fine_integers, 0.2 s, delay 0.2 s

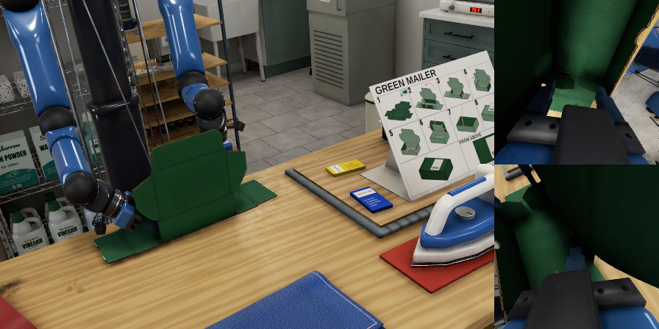R 562 -83 942, 27 72 -64, 94 -35 1, 0. L 510 105 982, 1 0 -100, -100 -9 -1, 79. Base. Camera 1638 -348 1624, -81 38 -44, 47 87 -11
56197,-8304,94207,-20343,-14199,-9543,0,50957,10454,98184,-23133,21171,-86,7894,0,0,0

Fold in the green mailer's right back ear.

53340,-13707,94284,-20247,-14266,-9456,0,50495,10601,96354,-23130,21260,38,7970,12,0,0
